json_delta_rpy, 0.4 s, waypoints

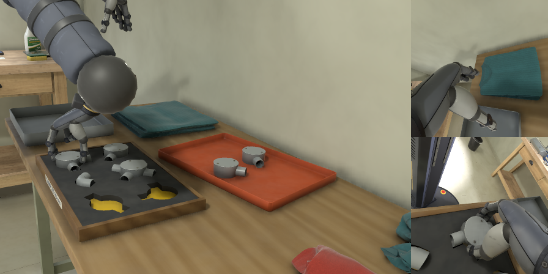R 220 -191 44, 0 -1 -100, -23 97 -1, 57, tips 15 10 124, 24 83 125, 6 82 125, -10 42 56, -22 42 51. L 541 -95 337, 0 0 -100, -100 0 0, 96, tips 15 12 123, 21 -106 124, 4 -106 125, -13 -107 122, -28 -104 102. Base. Camera -498 -926 433, 85 42 -32, 45 -89 4

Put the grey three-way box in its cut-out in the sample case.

{"right": {"position": {"x": 0.4, "y": -0.3, "z": -2.5}, "grip": 0.46, "thumb": {"thumb_x": -0.5, "thumb_y": 0.0, "thumb_z": 0.0}, "index": {"index_x": 0.0, "index_y": -0.9, "index_z": 0.0}, "middle": {"middle_x": 0.0, "middle_y": -1.0, "middle_z": 0.0}, "ring": {"ring_x": -0.1, "ring_y": 0.1, "ring_z": -0.1}, "little": {"little_x": 0.7, "little_y": -0.8, "little_z": 0.6}}, "left": {"position": {"x": 0.1, "y": -0.1, "z": 0.0}}, "base": {"forward": 0.1, "left": 0.0, "turn_left": 0.0}}
